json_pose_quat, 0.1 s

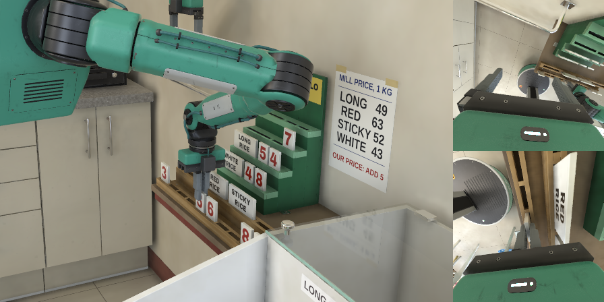R 445 -142 64, 0 0 -100, 99 -17 0, 7. L 636 202 400, 0 0 -100, 0 -100 0, 110. Base. Camera -446 -1345 675, 60 74 -31, 78 -62 2
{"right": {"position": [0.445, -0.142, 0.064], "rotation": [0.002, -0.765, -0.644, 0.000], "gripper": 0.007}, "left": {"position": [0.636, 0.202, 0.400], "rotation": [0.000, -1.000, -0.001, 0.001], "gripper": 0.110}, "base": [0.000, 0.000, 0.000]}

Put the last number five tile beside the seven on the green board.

{"right": {"position": [0.445, -0.142, 0.067], "gripper": 0.006}}
